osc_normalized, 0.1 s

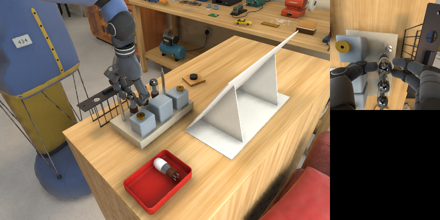R 720 -14 108, -7 0 -100, -99 13 7, 32, tips 0 -28 159, 15 26 161, -15 26 160. Camera 1225 -464 593, -48 60 -63, 81 58 -7

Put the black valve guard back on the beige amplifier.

[0.001, -0.001, 0.043, 0.000, 0.000, 0.000, 0.58, 0.000, 0.000, 0.000, 0.000, 0.000, 0.000, 0.000, 0.000, 0.000]
